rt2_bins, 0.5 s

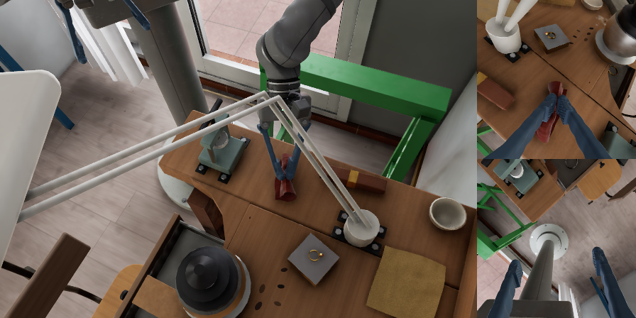R 327 -94 241, 0 0 -100, 20 -98 0, 124. L 639 130 39, 59 -26 -77, -28 -95 10, 1. Camera 952 -9 731, -48 8 -87, 36 93 -11

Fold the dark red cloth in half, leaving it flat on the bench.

0 128 128 128 128 128 128 0 129 130 129 126 127 128 162
